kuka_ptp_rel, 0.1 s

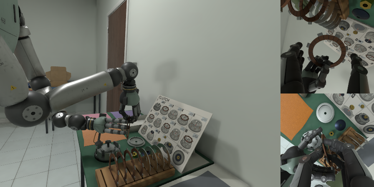R joints 18 -6 -18 94 16 -105 48, 563 -71 202, 12 12 -99, 71 -70 0, 6, tips 0 -10 145, 23 0 140, 0 13 147, -23 -2 139. L joints 16 17 -77 78 42 4 -35, 541 -74 167, 86 -52 -1, 47 78 -41, 126, tips 0 76 145, 23 -74 147, 0 -74 147, -23 -74 147. Torso joints 925. Base. Camera 296 -658 458, 46 86 -19, 89 -46 7

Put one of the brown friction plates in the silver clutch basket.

L: PTP_REL {A1 0.21, A2 -0.29, A3 0.13, A4 -0.38, A5 -0.20, A6 -0.02, A7 0.10}
